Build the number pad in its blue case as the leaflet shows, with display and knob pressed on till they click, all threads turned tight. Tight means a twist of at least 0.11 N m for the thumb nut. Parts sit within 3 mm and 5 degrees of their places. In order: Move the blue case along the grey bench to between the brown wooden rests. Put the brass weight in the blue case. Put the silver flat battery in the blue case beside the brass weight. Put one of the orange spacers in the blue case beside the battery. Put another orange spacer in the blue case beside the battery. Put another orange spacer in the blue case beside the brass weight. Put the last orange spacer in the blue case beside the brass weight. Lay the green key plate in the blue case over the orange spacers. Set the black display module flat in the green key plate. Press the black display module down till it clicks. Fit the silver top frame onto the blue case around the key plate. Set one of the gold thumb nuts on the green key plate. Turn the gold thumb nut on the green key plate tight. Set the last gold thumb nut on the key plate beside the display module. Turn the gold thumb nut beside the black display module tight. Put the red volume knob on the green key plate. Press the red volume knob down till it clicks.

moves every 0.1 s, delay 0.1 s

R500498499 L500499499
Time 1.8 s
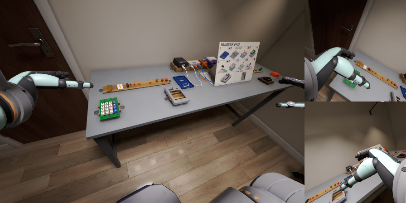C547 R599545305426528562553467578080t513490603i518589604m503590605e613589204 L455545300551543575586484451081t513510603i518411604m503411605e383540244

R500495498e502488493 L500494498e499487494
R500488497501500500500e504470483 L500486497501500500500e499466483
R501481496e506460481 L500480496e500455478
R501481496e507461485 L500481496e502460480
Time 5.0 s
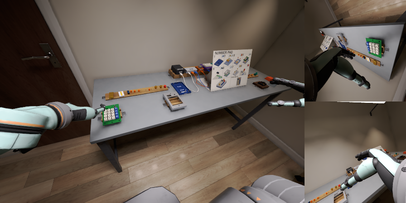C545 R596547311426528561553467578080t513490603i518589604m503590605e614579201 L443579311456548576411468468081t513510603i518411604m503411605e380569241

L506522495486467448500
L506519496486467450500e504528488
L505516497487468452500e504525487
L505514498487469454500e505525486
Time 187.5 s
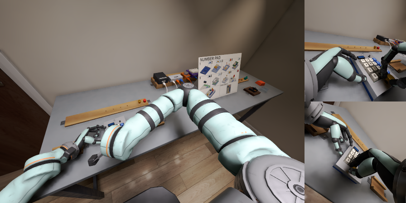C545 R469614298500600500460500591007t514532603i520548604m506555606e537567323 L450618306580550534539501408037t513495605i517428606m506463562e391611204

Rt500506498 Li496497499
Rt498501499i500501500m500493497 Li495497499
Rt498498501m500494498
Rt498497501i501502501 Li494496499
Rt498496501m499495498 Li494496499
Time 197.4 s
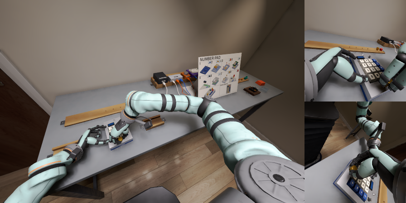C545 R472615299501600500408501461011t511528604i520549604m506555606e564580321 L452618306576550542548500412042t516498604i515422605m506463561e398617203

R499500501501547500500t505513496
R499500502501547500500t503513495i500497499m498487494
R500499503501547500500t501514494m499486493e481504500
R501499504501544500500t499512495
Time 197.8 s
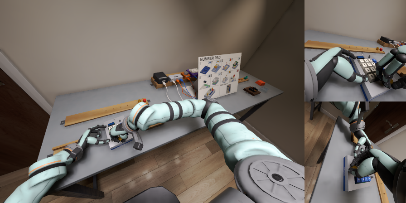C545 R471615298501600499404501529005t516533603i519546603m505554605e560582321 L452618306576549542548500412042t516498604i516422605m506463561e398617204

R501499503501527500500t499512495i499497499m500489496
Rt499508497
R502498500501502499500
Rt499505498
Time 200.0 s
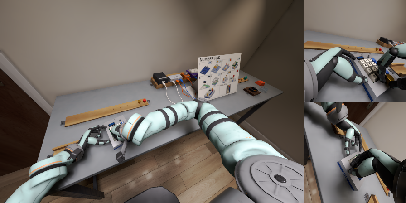C545 R471615299501600500419500559007t513530604i520550605m505551606e555582321 L453618306576549542547501412042t513498604i513423605m506463562e398617203

hold
hold
Li492497498
Li492496498
hold
Li492497498
hold
hold
hold
Li492497498
hold
hold
Li492497498
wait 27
Rt500499500m500499499 L499503500t500498500i498501500
R501499500t500496501i501504501m500503500 L499502500i500502500m500500499
Rt500492501i501507501m500506500 L499500500
Rt500491501i500508501m500507500 L500497499498499500500t500498500i499502500
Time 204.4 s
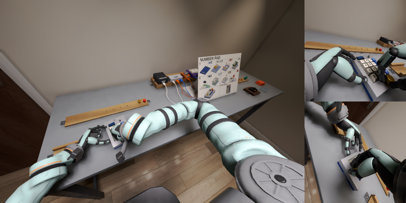C545 R471615299501600500419500559010t513529604i520551605m506552605e555582321 L452618306576550542547501412041t513497604i514424605m506463562e398617203

Ri500505500m500506500 L503493499499497500500t500499500m500500501
Rm500505500 L505491499499495500500
Ri500503500m500502500 L505494499500494500500
L505498499500494500500
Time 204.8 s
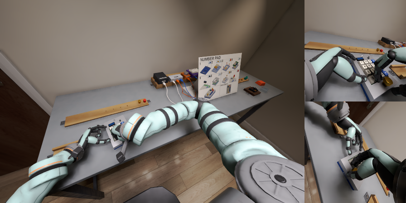C545 R472615299501600500419500559025t513520605i520558606m505559605e555582320 L454616306574550545552500415039t513496604i513426605m506463562e402620204

Rm500499500 L503501499500496500500
Ri500500499 L501502499
Ri500499500 L500502499
L501502499
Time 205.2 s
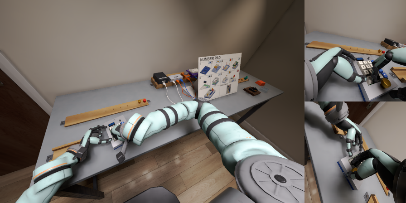C545 R471615299501600500419500559026t513520605i520559605m505559605e555582320 L454616306572550549556500417039t513496604i513426605m506463562e405622203

R503499501 L501503499
R506498503 L501504499
R508498505 L500504499
R507499505500499500500 L501505500
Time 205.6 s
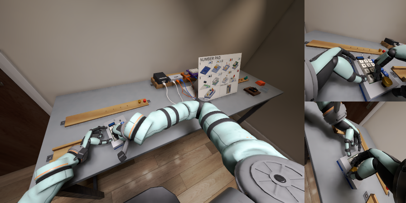C545 R473615300501600500419500559026t513520605i520558606m505558605e557582321 L454618306572550549556500417039t514496604i513425605m506463562e406622202

R504499503500495500500
R501499501500490500500 Lt497500500
R500500501500481500500
R501500500500471500500 Lt495500500
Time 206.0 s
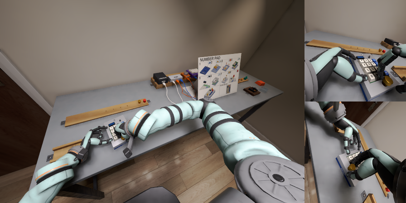C545 R474615302501600500415501552026t513520605i520558606m505558605e561581321 L454618306572549549556501417039t516496604i515425605m506463562e406622202

R501499500499462500500 Li497500500
R501499500499455500500e512495500
R501499500500453500500 Lt494500500
R500499501500453500500e493498502 Lt493501500i496501500
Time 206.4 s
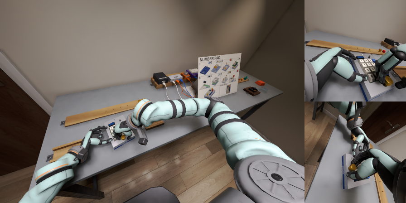C545 R474615301501600500400501491026t513520605i520558606m505558605e568578321 L454618306572549549556501417039t516495604i515425606m506463562e405622202

R500499501500452500500m500501500
R500498500499452500500 Lt492501500
R501499499499452500500 L501504500i495500499
R501499499499452500500 Lt494500500i496500500
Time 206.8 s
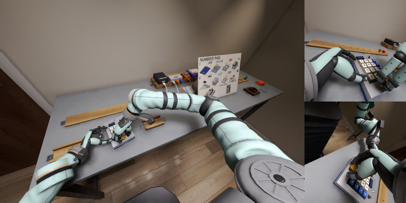C545 R474615302501600500431501427026t513520605i520558606m505559605e558578322 L454618306572549549556501417039t515496605i514425606m506463562e405622202

R500499500500452500500 Lt497500500i498500500m500500499
R500498500500452500500
R500498499500452500500
R500499499500456500500 Lm500500499
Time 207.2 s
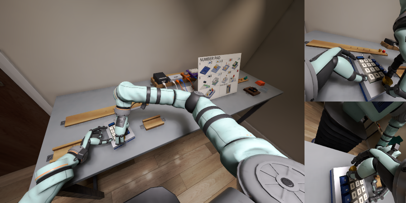C545 R475615302501600500498500400026t514520605i520558606m505559605e541573323 L454618306572549549556501417038t516495605i515425606m506463562e406622202

R501499500500473500500
hold
hold
hold
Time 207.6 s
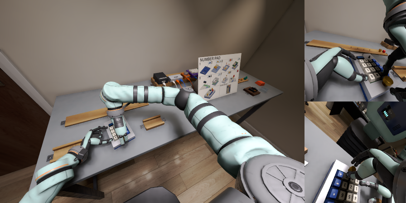C545 R475615302501600500531500405026t513520605i520558606m505559605e536571323 L454618306572549549556501417039t516496605i515426606m506463561e406622202

Rt499500499
hold
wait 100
R499499500t500501501i500497500m500498500
R499499501500501500500t500504501i500494500m500495500
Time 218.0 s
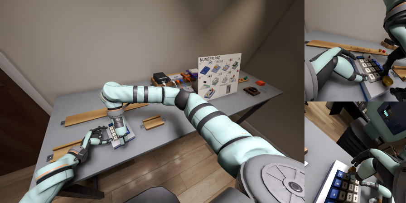C545 R475615302501600500530500405026t512520604i520558606m505559605e536571322 L454618306572549549556501417039t516496605i515426606m506463561e406622202

R500499501500503500500
R500499500500505500500t500505500i500495500m500495500
R500499500500513500500i500498499m500499499e509508500
R501499500500522500500t501509498i499495499m500496499
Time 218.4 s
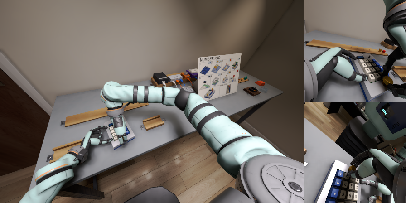C545 R474615302501600500526500403017t512524605i520552606m505554605e536571323 L454618306572549549556501417039t516496605i515426606m506463561e406622202

R502500500500529500500t502516494i499492497m500493497
R501499499500532500500t502517494i499491497m499492497
R501499499500533500500t503517494m499492497
R500499499500534500500m499491497
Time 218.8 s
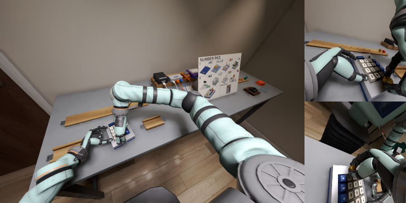C545 R474615302501600500485500401012t511527604i520549605m506553605e546575323 L454618306572549549556501417039t516496605i515426606m506463561e406622202

R500499499500534501500t506517494
R500499500500533501500t507519494i498493498m500490496
R500499500500533500500t509519493i498494498
R500499500500534500500t511518494
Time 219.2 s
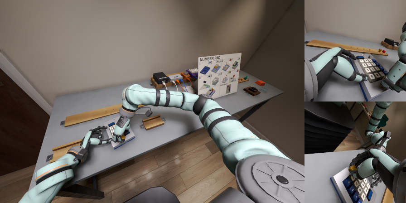C545 R474615302501600500439501421010t507528603i521548604m505554605e558578322 L454618306572549549556501417038t516495605i515425606m506463561e405622202

R499499500501534500500t512515495i498496498m499491496e518502497
R499499501501532500500t512512497i499498500m499492497
R499499502500520500500t508510497i499501500
Rt500508497i500500501m499488495
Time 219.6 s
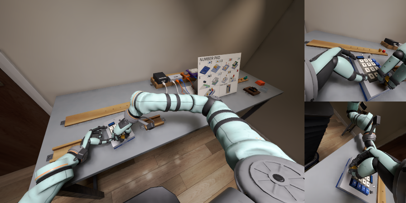C545 R474615301501600500407501464005t517532603i519545604m506555605e566578321 L454618306572549549556501417038t516495605i515424606m506463561e405622203

Rt496503499m499491497
Rt495502499
Rt495501500i500501500m499493498
Rt494500500i500503500m500494498
Rt494499501i500504501m500495498
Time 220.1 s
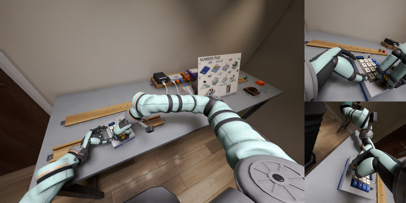C545 R474615301501600499406500466005t518531603i520546604m505554606e566578321 L454618306572549549556501417039t516495605i515425606m506463561e406622203

R500500503t494498500m500496498
hold
Rt494498500i500499500m500497499
hold
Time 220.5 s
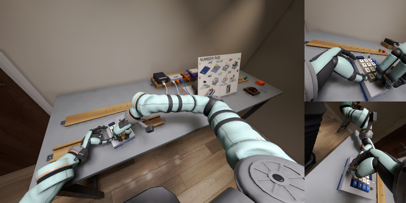C545 R474615301501600499406500466009t517530604i520549605m506553605e566578321 L454618306572549549556501417039t516495605i515425606m506463561e406622203

Rt494503499i500498499m499495498
Rt495506498i500497498m499493497
Ri500497499
Rt496507498m500492497
Rt496511496i499496499m499490496
Rt496513496
Rt496511497m499491497
Rt495509497i499498499m500493497
Rt495507498i500499500m500493498
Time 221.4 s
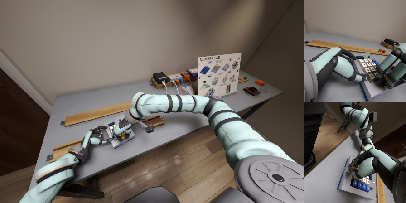C545 R474614301501600500406500466009t515528604i520547605m506554606e566578321 L454618306572549549556501417039t516495605i515425606m506463561e406622203

Rt495504498i500501500m500494498
Rt496503499m500495498
Rt496502499i500501500m500496498
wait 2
Rt496505499i500499500m499493498
Rt496508498i499497499m499492497
Rt496509497m499491497
Rt497505498i500499499m500495498
Rt499501500i501500500m500499500
R500499503t500499500i500501500m500501500
Rt500498500i500502500m500502500
Rt499497500i500503500m500502500
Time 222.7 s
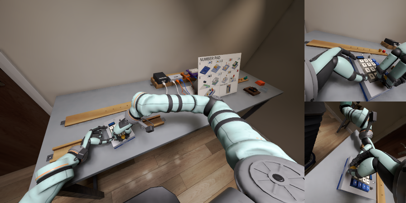C545 R474614301501600500406500466011t516528604i520548605m506554606e566578321 L454618306572549549556501417039t516495605i515425606m506463561e406622202

Rt499497500i500503500m500503500
Rt499496500i500504500m500503500
Ri499504500m500501500
R501500499500499500500
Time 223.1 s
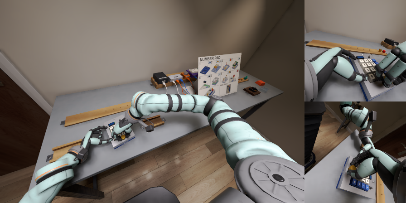C545 R474614302501600500406501466019t515523604i520553605m506558606e566578321 L454618306572549549556501417039t516496605i515425606m506463561e406622202

R501500499500495500500i500503501
R500500500500488500500t499500500i500502500
R500499501500478500500t498500500i500502500
R500499500500470500500i500501500
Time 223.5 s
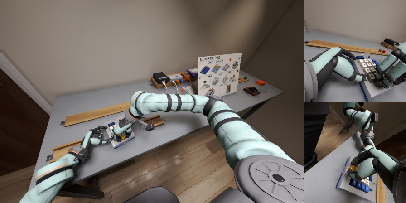C545 R474615302501600500409501458022t515522604i520556605m506558606e566578321 L454618306572549549556501417039t516496605i515425606m506463561e406622202

R500499500500465500500
R500499500500463500500t499499500
R500499500500462500500
R500499500500462500500
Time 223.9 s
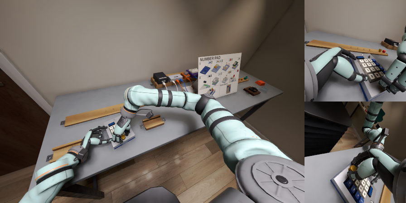C545 R474615302501600500442501419022t513522604i520557605m506558606e557577322 L454618306572549549556501417039t516496605i515425606m506463561e406622202

R501499500500462500500
R501499501500467500500
R500499500500482499500
R500499500500495499500
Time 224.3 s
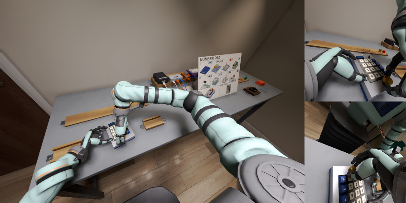C545 R474615302500600500497500400023t513521604i520557605m506558606e543574323 L454618306572549549556501417039t516496605i515425606m506463561e406622202

hold
hold
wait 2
Rm500498499
R499499499500501500500t500505500i500495500m500494499
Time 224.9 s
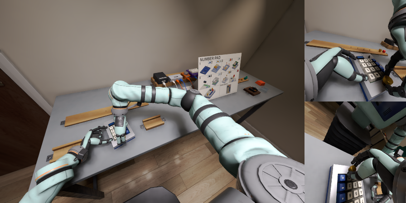C545 R474615302501600500498500400023t513521604i520557605m506557606e543573323 L454618306572549549556501417039t516496605i515425606m506463561e406622202

R499499499500502500500
R499499500500503500500t500505500i500495500
R500499500500505500500t500503499i500499499m499499499
R501499500500511500500t501510497i499496498m499496498
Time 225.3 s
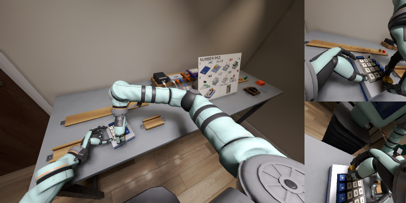C545 R474615302501600500493500400015t513525605i520552605m506553605e544574323 L454618306572549549556501417039t516496605i515425606m506463561e406622202

R501499500500518500500t502518493i499493497m499492496
R500499500500522500500t502519493i499491497m500491496
R500499500500521501500t502513496i499495499m500493498
R500499499500513501500t502511497i499495499
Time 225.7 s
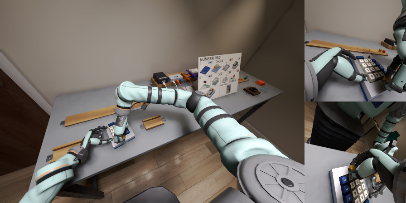C545 R474615302501600500464500407012t511527604i520551604m506553604e551576323 L454618306572549549556501417039t516496605i515425606m506463561e406622202

Rt504512497
Rt504513496m499492497
R500499500t505516494i498494498m499492496
Rt505518494i498493498m499491496
Rt506519493i498493497m500490496
hold
R500499500500505500500
